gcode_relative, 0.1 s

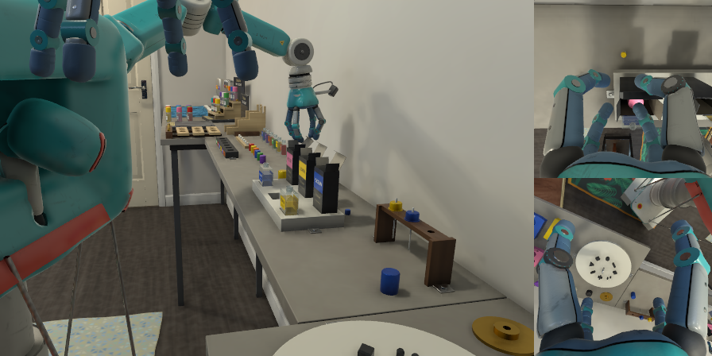R 295 -140 324, 0 0 -100, 0 100 0, 126, tips 0 -73 123, 72 0 123, 0 72 123, -72 0 123. L 361 696 147, 13 4 -99, 91 -40 11, 42, tips 0 28 123, 29 0 123, 0 -27 123, -27 0 123. Base. Camera 424 -423 321, -14 96 -25, 99 15 1

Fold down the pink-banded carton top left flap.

T2 G91 G1 X0.4 Y-3.3 Z-1.3 A0.0 B0.0 C0.0 S34.4
T2 M100 (index) -1.4 0.0 0.0
